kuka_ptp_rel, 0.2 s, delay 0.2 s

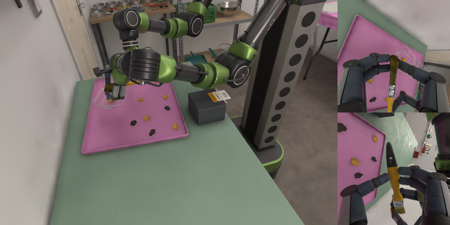R joints -28 45 69 17 -100 -73, 614 231 1006, -15 85 -50, -26 46 85, 15, tips 0 -16 129, 12 16 130, -12 16 130. L joints 18 34 84 70 -87 98, 741 253 1014, 50 -37 -78, 15 -85 50, 11, tips 0 15 129, 12 -14 131, -12 -13 131. Torso joints 574. Base. Camera 663 900 1411, -14 -75 -64, -97 25 -7

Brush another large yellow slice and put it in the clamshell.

R: PTP_REL {A1 -0.06, A2 -1.36, A3 2.10, A4 0.03, A5 -0.70, A6 0.28}
R: GRIP(0.1)
L: GRIP(0.0)
